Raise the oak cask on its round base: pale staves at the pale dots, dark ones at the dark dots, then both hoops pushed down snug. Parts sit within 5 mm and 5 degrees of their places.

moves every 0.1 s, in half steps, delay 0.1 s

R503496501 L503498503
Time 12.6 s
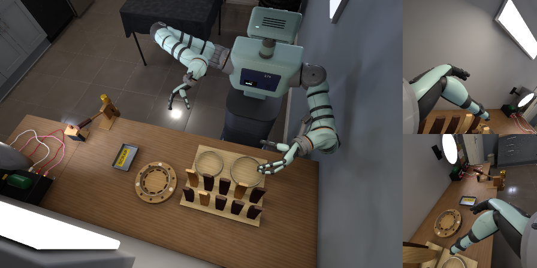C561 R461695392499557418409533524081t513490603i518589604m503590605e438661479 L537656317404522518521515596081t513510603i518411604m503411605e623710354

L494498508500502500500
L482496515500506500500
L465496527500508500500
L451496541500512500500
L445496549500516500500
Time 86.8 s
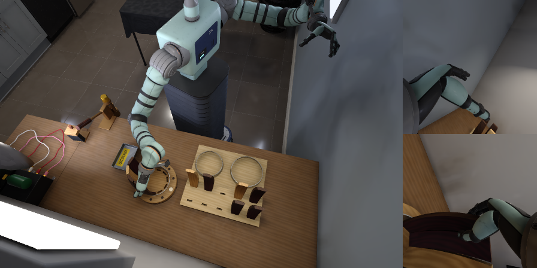C561 R419721308451587499486491401033t513517604i518562605m504563605e408715389 L587627401442522421423516561081t513510603i518411604m503411605e592669507

R521432510e530496469
R543452511e550506467
R576464512506504499500e587518459
R603472513509506494500e627522454
R617482510511506494500
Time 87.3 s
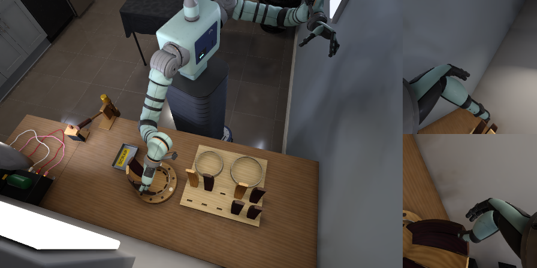C561 R435709311454589503483495402034t513516604i518562605m504563605e428718379 L587627401442522421423516561081t513510603i518411604m503411605e592669507

R623496509511506494500e661514480
R621500513510506492500e667506497
R620498517512508489500e661490508
R620490517512508489500e652472514
R618484518510506492500e640460521
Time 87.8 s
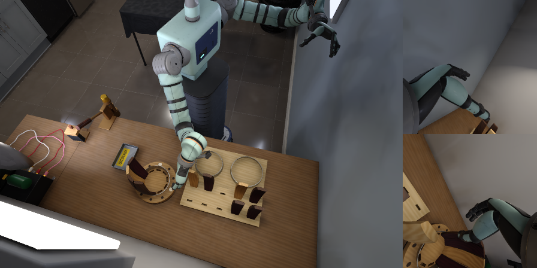C561 R469708314462591516477508403034t513516604i518562605m504563605e473717378 L588627401442522421423516561081t513510603i518411604m503411605e592669507

R610488526509504492500e619460530
R597494530509504492500e596466537
R567506525e555482529
R534514515502502500500
R509512506
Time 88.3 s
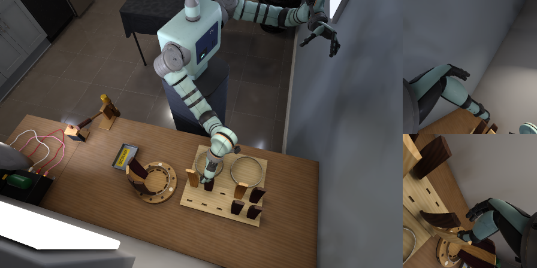C561 R492709320467591523474515405034t513516604i518562605m504563605e494710386 L588627401442521421423516561081t513510603i518411604m503411605e592669507

hold
hold
hold
hold
hold
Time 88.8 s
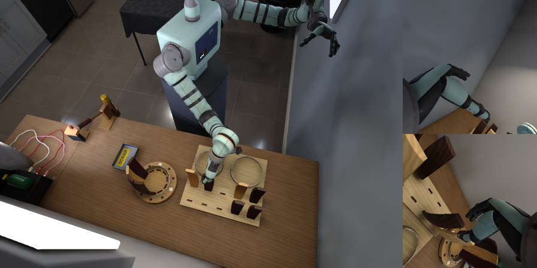C561 R492710320467591523474515405034t513516604i518562605m504563605e494711387 L588627401442522421423516561081t513510603i518411604m503411605e592669507

R499512504500500498500
R499530504t500502500i500498500m500497500
R498548502502500498500t500504500i500499500m500499500
R498562502504500499500t500508499i500496500m500498500
R500562500504500499500t500503500m500496500
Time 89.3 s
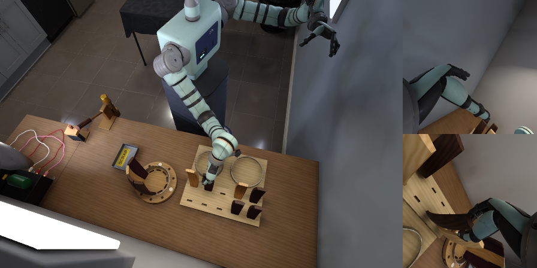C561 R492721320468591525474517405029t513519604i518561605m504561605e490716389 L588627401442522421423516561081t513510603i518411604m503411605e592669507

R500554500503500497500t500502500i500498500m500498500
R498540500503500497500m500498500
R498524502t500503500i500496500m500495500
R498508502
R498500502t500504500m500495500
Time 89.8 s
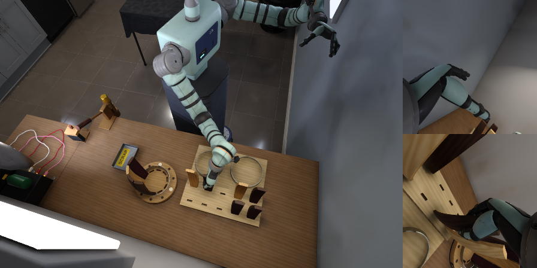C561 R493731320469591527474519405020t513523604i518556605m504556605e487719391 L588627401442522421423516561081t513510603i518411604m503411605e592669507

Rt500503500i500496500m500495500
Rt500499500i500496500m499495500
Rt500498500i500496500m499495500
Ri500496500m500495500
Ri500496500m500494500
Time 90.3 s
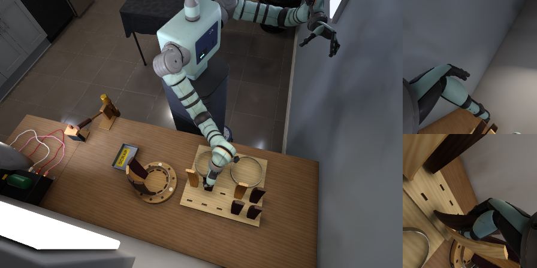C561 R493731320469591527474519405015t513522604i518551605m503549605e487719391 L588627401442522421423516561081t513510603i518411604m503411605e592669507

Ri500496500m500494500
Ri500496500m500495499
R498496502i500495500m500499499
Ri500495500
Rt500503500i500497500m500499500
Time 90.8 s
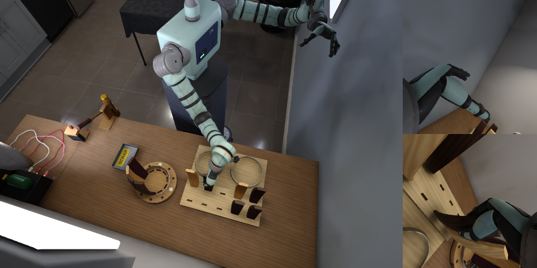C561 R493731320469591527474519405011t513521605i518545606m503545605e487719391 L588627401442522421423516561081t513510603i518411604m503411605e592669507

Rt500508499i499498499m500496499
Rt501514497i499495497m500495498
Rt501516495i499493496m501494497
R498494502t501515496
R498488502t501515496i500491497m501493497
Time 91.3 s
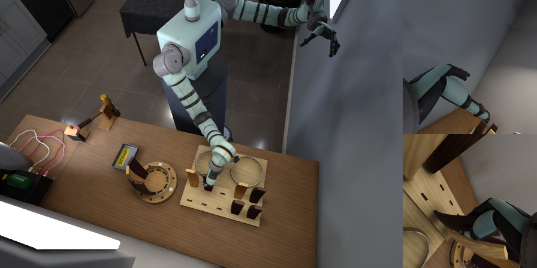C561 R492731320469591527474519405008t513524604i517545605m504544606e487719391 L588627401442522421423516561081t513510603i518411604m503411605e592669507

R498478502
R498464502
R500452502
R500454502e513480485
R498462502
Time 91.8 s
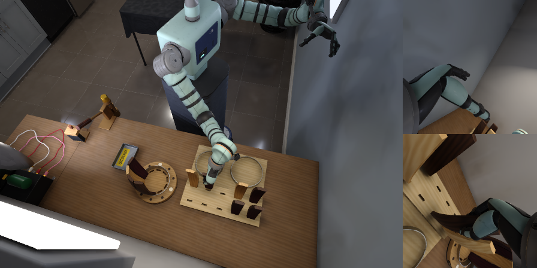C561 R493722320469591527474519405008t513523605i519544605m504544606e490715389 L588627401442522421423516561081t513510603i518411604m503411605e592669507

R498478502
hold
hold
R498496502
hold
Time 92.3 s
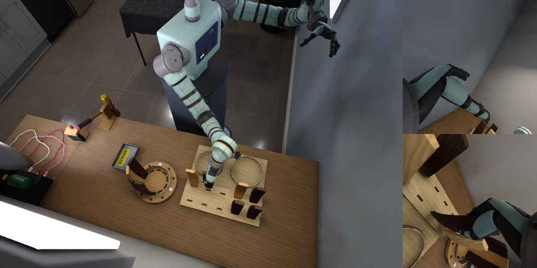C561 R493720320469591527474519405008t513523605i519544605m504544606e491714388 L588627401442522421423516561081t513510603i518411604m503411605e592669507

R494490501
R487478497500498500500
R466470485500494500500
R436468471500486500500
R412472472500476500500
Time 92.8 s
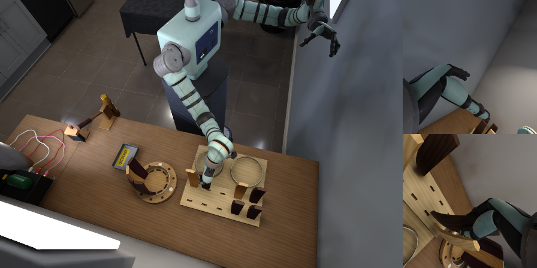C561 R485714316468591525480520404008t513523605i519544605m504544606e488713384 L588627401442521421423516561081t513510603i518411604m503411605e592669507

R395474488498468500500
R390478511496466501500e434528490
R391482536498466500500e442532504
R394486549498464502500e464526514
R397488553498464502500e486516513
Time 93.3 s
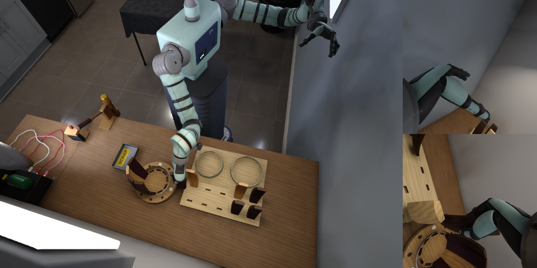C561 R455710319461591511512517402008t513523605i519544605m504544606e473720383 L587626401442522421423516561081t513510603i518411604m503411605e592669507

R400496556498466500500e503508512
R403508564500466500500e518500508
R406516569500468502500e532484497
R407520571500470502500e538464478
R414518567500476500500e530452461
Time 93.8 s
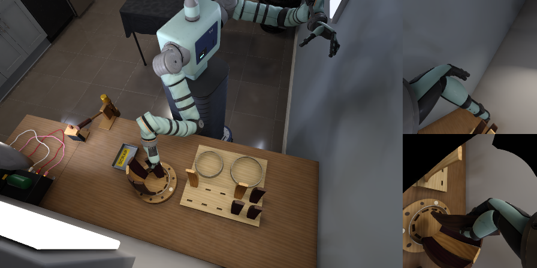C561 R427713336459591496543515411008t513523605i519544605m504544606e478717382 L588627401442522421423516561081t513510603i518411604m503411605e592669507

R429516560502488500500e514454458
R447514548502496502500e501464465
R462508535e497474474
R478504521i498492496m500492496e497482484
Re499494496
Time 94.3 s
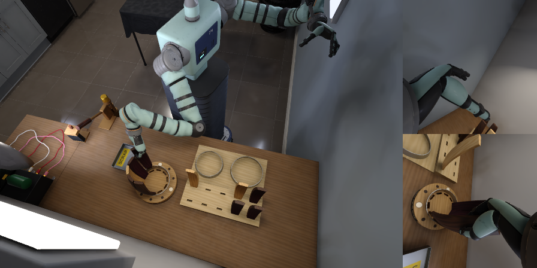C561 R414717347459591493548515414008t513523605i519544605m503544606e479707373 L587627401442522421423516561081t513510603i518411604m503411605e592669507

hold
hold
hold
R502498500502498500500
R503500495504496499500
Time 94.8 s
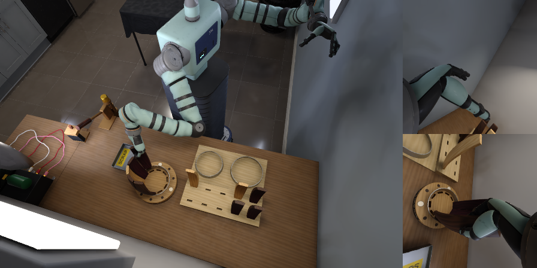C561 R414717347459591494549516414008t513523605i517544605m502543606e479708373 L588627401442522421423516561081t513510603i518411604m503411605e592669507

R505504493504496499500e504498501
R505508493502496500500e507500505
R503512497
R502516500500498500500
R500518502
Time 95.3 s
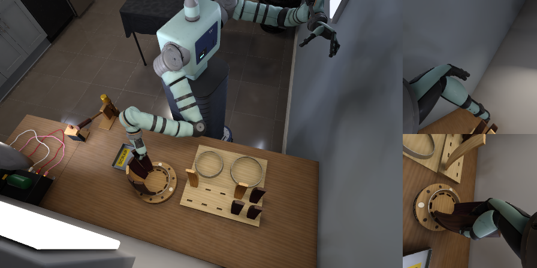C561 R415721345460591495551518416008t513523605i517544605m502543606e480709375 L588627401442522421423516561081t513510603i518411604m503411605e592669507

R499516504
R499510504
R498506502
R500504502
R500502502t499515496
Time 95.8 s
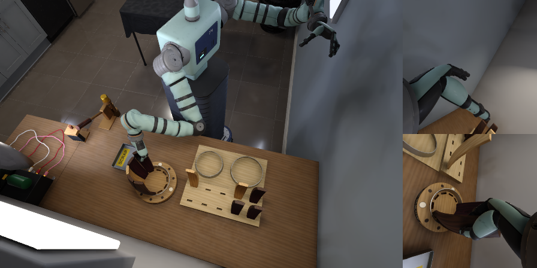C561 R415725345460591495551518416008t513523605i517544605m502543606e480713378 L587627401442522421423516561081t513510603i518411604m503411605e592669507

R498502502
R499504504
hold
Rt500516495i500494497
hold
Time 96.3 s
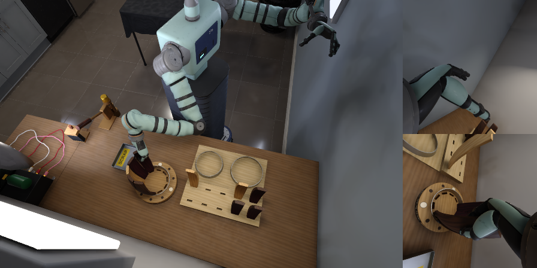C561 R415725345460591495551518416008t512523605i517543605m502543605e479714379 L588627401442521421423516561081t513510603i518411604m503411605e592669507

hold
R498498500
R498494500
R498490500
R498490502
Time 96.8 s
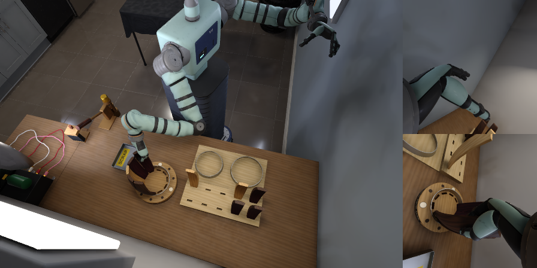C561 R415724345460591495551518416008t512523604i518544604m502543606e480713378 L588627401442522421423516561081t513510603i518411604m503411605e592669507

R499492504
hold
hold
hold
R498496502500500502500
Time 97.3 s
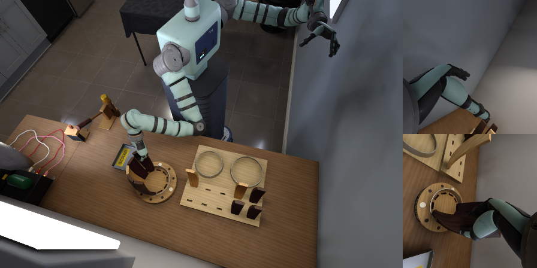C561 R415724345460591495551518416008t512523604i518544604m502543606e480712377 L588627401442522421423516561081t513510603i518411604m503411605e592669507

R496496501
R496496501i499493498m502492496
hold
R498496502
R498498502
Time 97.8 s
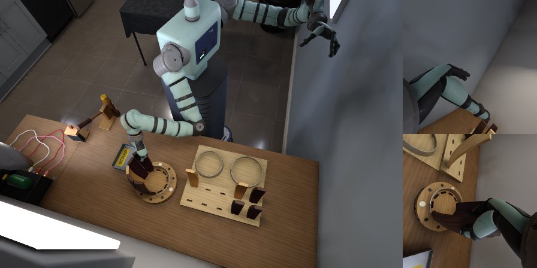C561 R415724344459591495551519416008t513523604i518544605m504543606e479713378 L587627401442522421423516561081t513510603i518411604m503411605e592669507

hold
R499500504
R499502504
R500504502
R500504502
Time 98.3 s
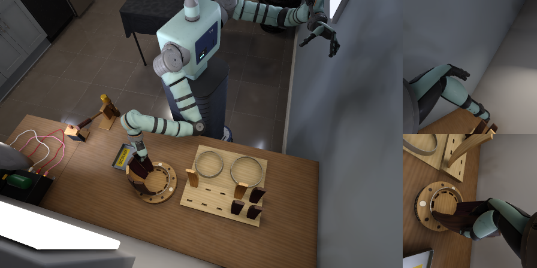C561 R415725345459591495551519416008t512523604i517544605m504543606e479714378 L588627401442522421423516561081t513510603i518411604m503411605e592669507

R498504502
hold
R498504500
hold
R498504500
R498502500
R497492503
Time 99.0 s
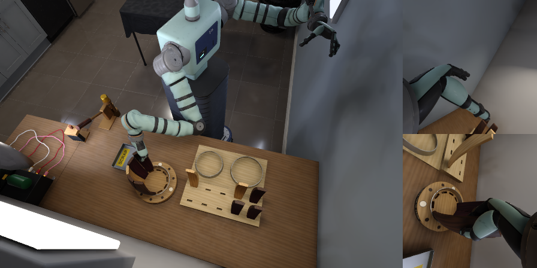C561 R415725345459591495551519416008t512523604i517543605m504543606e479714379 L588627401442521421423516561081t513510603i518411604m503411605e592669507

R497482505
R497474507500500502500
R497470513
R497468515500498502500e509466476
R499472513t501516496i500495498m500492495e509466478
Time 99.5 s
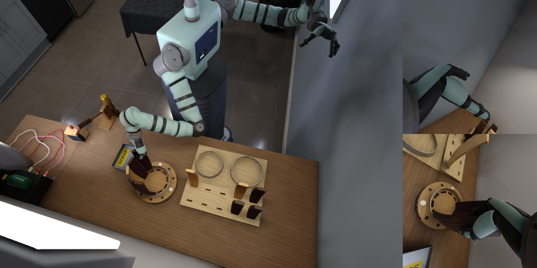C561 R414719346458591495552520417008t512523604i517544605m504543606e480707373 L587627401442522421423516561081t513510603i518411604m503411605e592669507

R498482509
hold
hold
hold
hold
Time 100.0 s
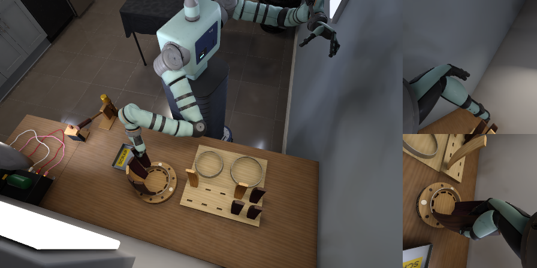C561 R414717347458590495552520417008t513523605i518544605m506543606e481705372 L587627401442522421423516561081t513510603i518411604m503411605e592669507

R502496502
R502496500498500498500e508494498
R503498495497500497500e507490496
R503500493497502497500t501515496m499490495e508494498
R503504495497502497500
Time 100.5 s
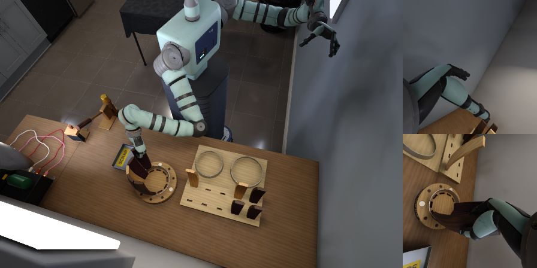C561 R415718346459591494551518416008t513523605i518544605m506543606e482703371 L588627401442522421423516561081t513510603i518411604m503411605e592669507

R503506495
R502512498498500498500
R500518502
R500518502
R500514502
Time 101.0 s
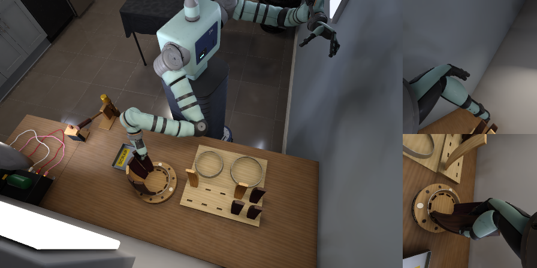C561 R415722344460592493551516416008t514523605i518544605m507543606e482707374 L587627401442522421423516561081t513510603i518411604m503411605e592669507

R498510502
R499506504
R501504504
R500502502
R498504502t501516495m497491494
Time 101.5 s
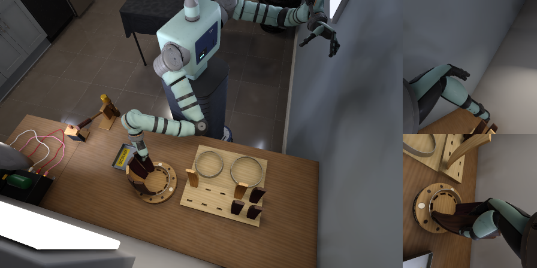C561 R415725345460592493551516416008t514523605i518544605m507543606e482709376 L588627401442522421423516561081t513510603i518411604m503411605e592669507

R498506500
R498506500
Rt503517495m500493496
Rm501494497
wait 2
R498500500
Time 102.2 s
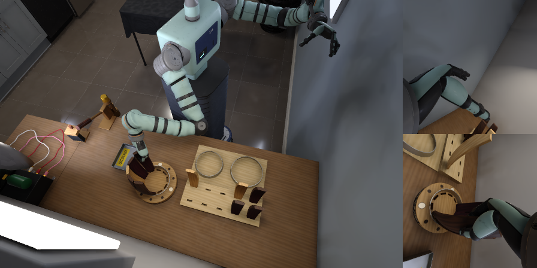C561 R415725345460591493551516416008t513522605i518543605m504542605e482710376 L588627401442521421423516561081t513510603i518411604m503411605e592669507

R498496500
R498494500
R498492502
R498492502
Rt500515496i499493497
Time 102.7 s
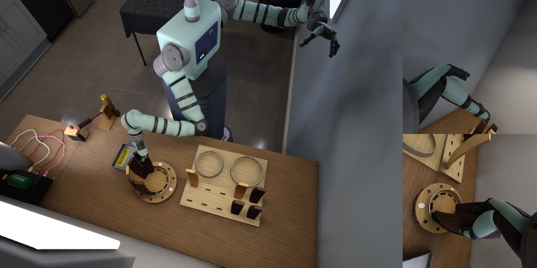C561 R415724344460592493551516416008t515523604i518545605m504543605e482709375 L588627401442522421423516561081t513510603i518411604m503411605e592669507

hold
hold
R499494504500494500500
R497494505502488502500
R497496505505488503500
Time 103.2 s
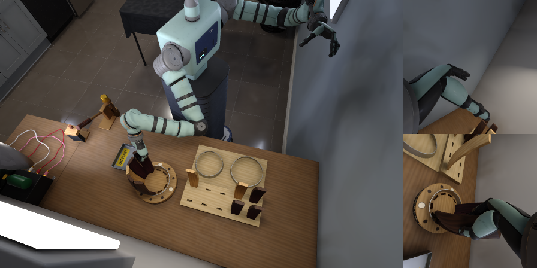C561 R415724345460591492555517418008t515523605i518545605m504543605e482707374 L588627401442522421423516561081t513510603i518411604m503411605e592669507

R497496505502490502500t499515495
R497496505500494500500
R499498504
R499500504
R499500504
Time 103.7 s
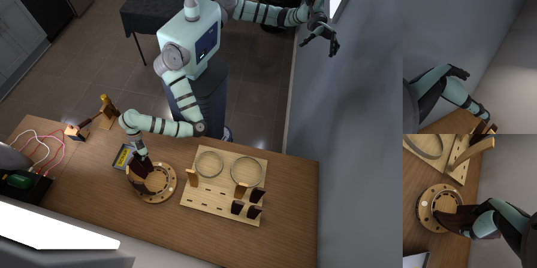C561 R415724345460591491559518421008t515524604i518545605m504543605e481706373 L587627401442522421423516561081t513510603i518411604m503411605e592669507

R500502502
R500502502
R498502502t498515496i500492497
R498502502
hold
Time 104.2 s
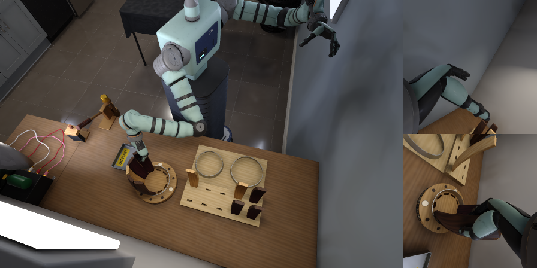C561 R415726345460591491559518421008t514523604i518545605m504543605e481708374 L588627401442522421423516561081t513510603i518411604m503411605e592669507

hold
hold
R501504504
R501512504
R498514502
R498512502
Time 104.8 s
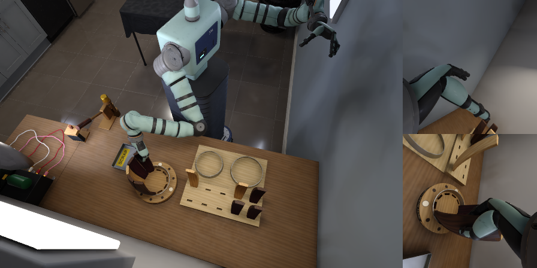C561 R415728345460591491559518421008t514523605i519545605m504543605e481710376 L588627401442522421423516561081t513510603i518411604m503411605e592669507

R498510502
R499508504
hold
hold
hold
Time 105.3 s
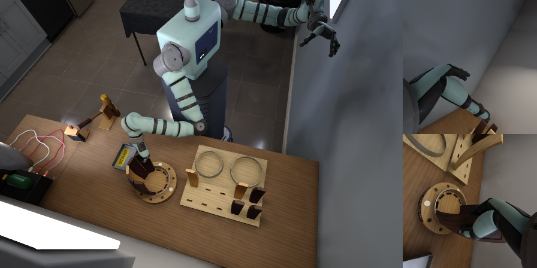C561 R415730345460591491559518421008t514523605i519545605m504542605e481712378 L588627401442522421423516561081t513510603i518411604m503411605e592669507

R498498500t499512497i499495498m500495497
R498496500t499504499i500498499m500498499
R498496502t500499500i500501500m500501500
Rt500499500i500501500m500501500
Rt500498500i500502500m500502500
Rt500498500i500502500m500503500
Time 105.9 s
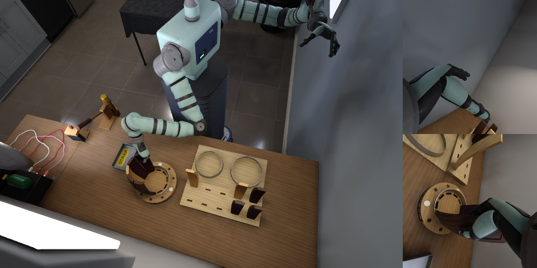C561 R415730345460591491559518421012t514521605i519547605m505545605e481712377 L588627401442522421423516561081t513510603i518411604m503411605e592669507

Rt500495500i500508500m500507500
Rt499492500i500514500m500512500
Rt499495500m499513500
Rt499499500i499508500m499510500
Rt499503500m499506500
R498496502i499500500
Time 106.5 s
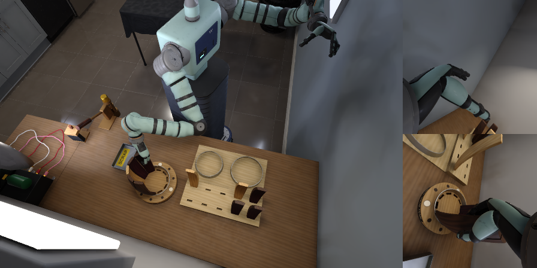C561 R415730345460591491559518421032t513515605i518560605m504559605e481712377 L588627401442522421423516561081t513510603i518411604m503411605e592669507

R498480502t500500499i500502500m500503500
R500460500t500499500i500502500
R502436498
R503418495e511418448
R509424496e517416457
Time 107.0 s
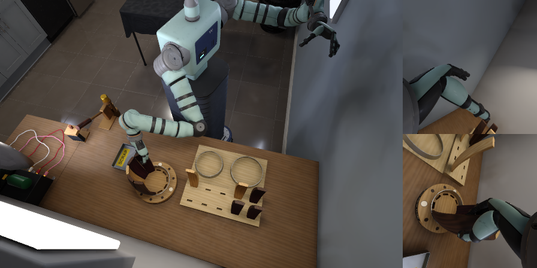C561 R415720344460591491559518421034t513516605i518562605m504562605e482699368 L587627401442522421423516561081t513510603i518411604m503411605e592669507

R517440494502502500500e524438478
R542454487503512497500e542466505
R571464477504526491500
R588476471505540487500
R593484468506550482500
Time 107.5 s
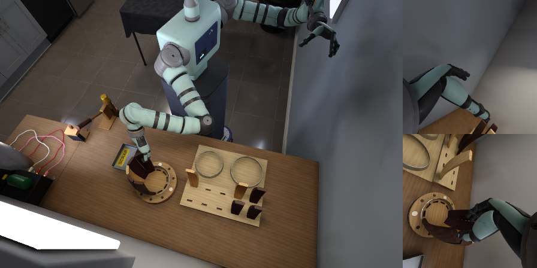C561 R427706340464593500548518414034t513516605i518563605m504562605e495691372 L587627401442522421423516561081t513510603i518411604m503411605e592669507

R595492467506554478500
R595494467502554479500
R596494469499554478500e544504554
R594494472499552478500e539500549
R590500472498550480500
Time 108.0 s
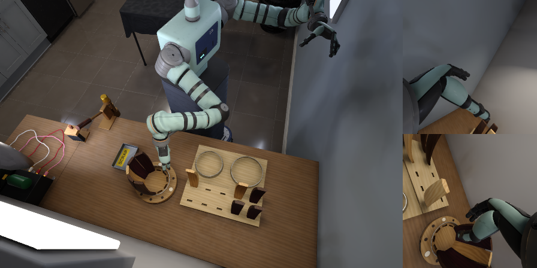C561 R455705330487598516502517401034t513516605i518563605m504562605e509691386 L588627401442522421423516561081t513510603i518411604m503411605e592669507

R585508476494546481500
R566516484495532487500
R545522490498516492500
R522516495
R504506499
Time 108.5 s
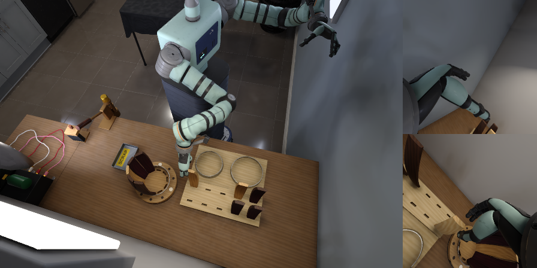C561 R475709325504599516475516405034t513516605i518563605m504562605e514692395 L588627401442521421423516561081t513510603i518411604m503411605e592669507

hold
hold
hold
hold
hold
R496496501
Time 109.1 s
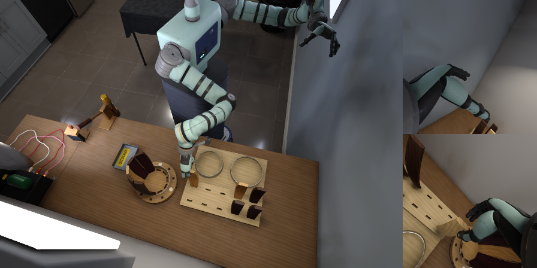C561 R475710325504599515475516405034t513516605i518563605m504562605e514692395 L588627401442522421423516561081t513510603i518411604m503411605e592669507

hold
hold
R501512504498502500500
R501530504t500503500i500498500m500498500e487536517
R499548504502500500500t500506499i500497499e474556514
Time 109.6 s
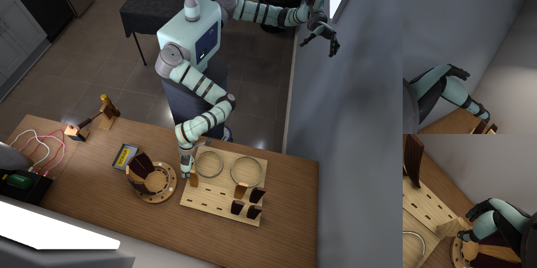C561 R475713325504599515474515405033t513516605i518562605m504562605e513695397 L588627401442522421423516561081t513510603i518411604m503411605e592669507

R498562502504500499500t500503500i500498500m500498500e466564513
R498564498504500499500t500503500i500499500e462564514
R498554498503500497500t500506499i500496500m500498499e461554510
R498540500503500497500t500504500i500496500m500495500e471538508
R498524502t500504500i500495500e481522506
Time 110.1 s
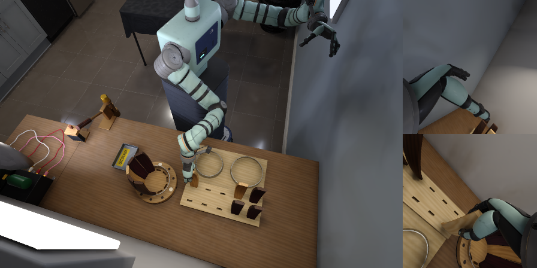C561 R475729325505598519474519405022t513523604i518558605m504559605e503710400 L588627401442522421423516561081t513510603i518411604m503411605e592669507

R498510502t500503500i500496500m500496500e490510502
Rt500503500i500495500m500495500e498502500
Rt500504500i500495500m500495500
Rt500499500i500495500m500495500
Ri500495500m500495500
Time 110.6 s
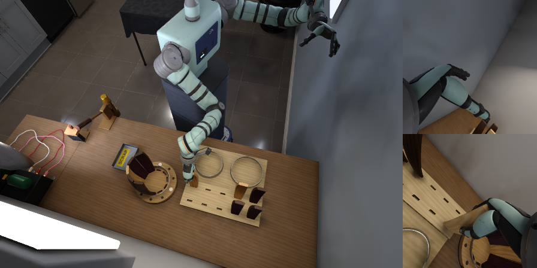C561 R475731325505598519474519405013t513526605i518551605m504551605e502712400 L588627401442522421423516561081t513510603i518411604m503411605e592669507

Ri500495500m500495500
Ri500495500m500495500
Ri500495500m500495500
Ri500499500m500495500
Rt500506499i500498499m500499499
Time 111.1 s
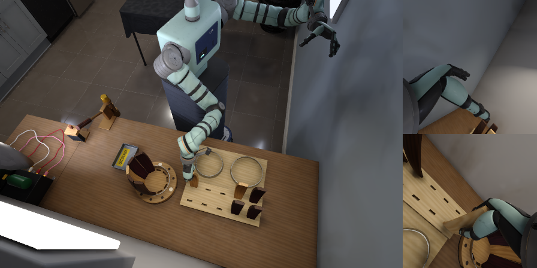C561 R475731325505598519474519405011t513522605i518546606m504545606e502712400 L588627401442522421423516561081t513510603i518411604m503411605e592669507

Rt501512497i499495497m500499498
Rt501517495i499492496m500498497
Rm500496498
Rt501514496i499491497m500495498
hold
